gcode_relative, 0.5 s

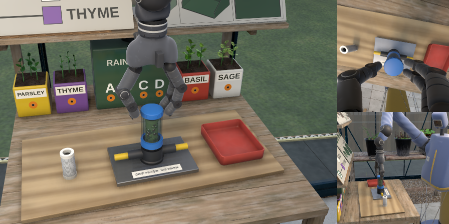R 661 107 173, 0 1 -100, 0 -100 -1, 56, tips 0 -40 177, 15 38 178, -15 38 178. Camera -59 382 648, 77 -34 -54, -39 -92 3

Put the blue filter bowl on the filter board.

G91 G1 X1.3 Y-1.0 Z-1.0 A-0.2 B0.2 C-53.8 S56.2
